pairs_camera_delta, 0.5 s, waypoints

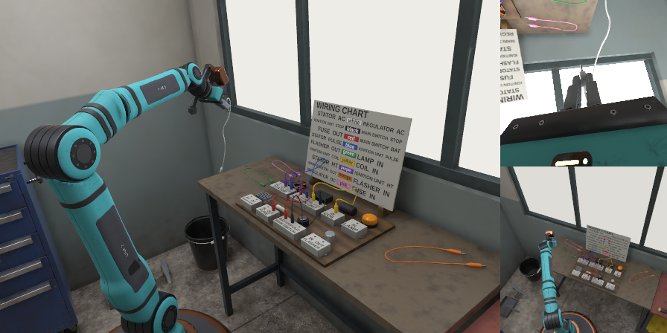R -99 -237 1390, 52 30 80, -80 -17 58, 10. Base. Camera 658, -10 -92 -39

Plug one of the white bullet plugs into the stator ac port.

position x=+160 y=+153 z=-28 rotation rx=+4.4 ry=+20.5 rz=+5.3 grip=-9
